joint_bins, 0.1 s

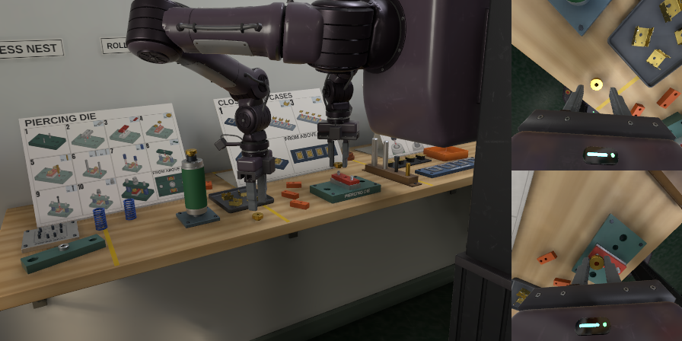R joints 112 15 -129 101 -55 15 -137, 458 -69 82, 0 -1 -100, -76 -65 1, 27. L joints 101 55 -122 120 -66 -6 12, 386 231 48, 0 0 -100, 64 -76 1, 48. Torso joints 781. Base. Camera -466 633 399, 87 -41 -28, -44 -90 -5

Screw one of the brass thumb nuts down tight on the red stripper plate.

127 128 128 127 128 127 128 0 128 128 128 128 128 128 128 112 128 128 128 128
